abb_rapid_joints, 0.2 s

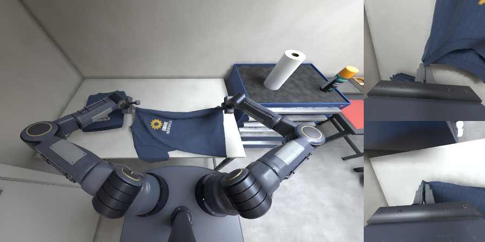R joints 56 73 70 93 -109 58 -48, 603 -306 893, 48 0 -88, -88 0 -48, 5. L joints -123 -64 -120 90 -99 46 -54, 602 356 893, 49 0 -87, -87 0 -49, 3. Torso joints 587. Base. Head 0 57. Camera 43 0 1587, 54 0 -84, 0 -100 0
T_ROB_R: MoveAbsJ [55.6,72.9,69.6,93.0,-109.4,57.9,-47.5], vmax, fine, tool0;
T_ROB_R: g_MoveTo 4.8;
T_ROB_L: MoveAbsJ [-123.3,-64.5,-119.7,89.7,-98.5,46.3,-54.0], vmax, fine, tool0;
T_ROB_L: g_MoveTo 2.9;
Set_torso [587.2];
Set_base [0.0,0.0,0.0];
Set_head [0.0,57.3];

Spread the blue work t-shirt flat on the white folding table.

T_ROB_R: MoveAbsJ [54.0,75.9,68.2,89.0,-112.9,55.0,-47.4], vmax, fine, tool0;
T_ROB_R: g_MoveTo 0.0;
T_ROB_L: MoveAbsJ [-125.2,-67.9,-120.9,85.6,-101.8,43.9,-53.7], vmax, fine, tool0;
T_ROB_L: g_MoveTo 5.1;
